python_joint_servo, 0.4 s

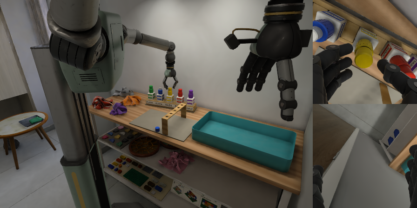R joints -26 141 25 98 -69 42 40, 516 -383 511, 0 0 -100, 0 100 0, 126, tips 0 -75 145, 23 74 147, 0 74 147, -23 74 147. L joints 48 83 -66 69 -72 2 -108, 379 678 180, -2 -1 -100, 100 -7 -2, 38, tips 0 29 145, 23 -26 146, 0 -28 146, -23 -27 146. Torso joints 925. Base. Camera 289 -753 670, -2 91 -41, 100 0 -5
right.servo_j([-0.459, 2.465, 0.433, 1.718, -1.202, 0.730, 0.698])
right.gripper.move(0.126)
right.move_thumb(0.000, -0.075, 0.145)
right.move_index(0.023, 0.074, 0.147)
right.move_middle(0.000, 0.074, 0.147)
right.move_ring(-0.023, 0.074, 0.147)
left.servo_j([0.839, 1.443, -1.157, 1.204, -1.261, 0.032, -1.892])
left.gripper.move(0.038)
left.move_thumb(0.000, 0.029, 0.145)
left.move_index(0.023, -0.026, 0.146)
left.move_middle(0.000, -0.028, 0.146)
left.move_ring(-0.023, -0.027, 0.146)
torso.move(0.925)
base.move(0.000, 0.000, 0.000)

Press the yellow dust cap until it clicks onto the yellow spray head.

right.servo_j([-0.460, 2.466, 0.434, 1.716, -1.202, 0.730, 0.698])
left.servo_j([0.791, 1.531, -1.170, 1.305, -1.203, 0.075, -1.857])
left.move_thumb(0.000, 0.028, 0.145)
left.move_index(0.023, -0.026, 0.147)
left.move_middle(0.000, -0.027, 0.146)
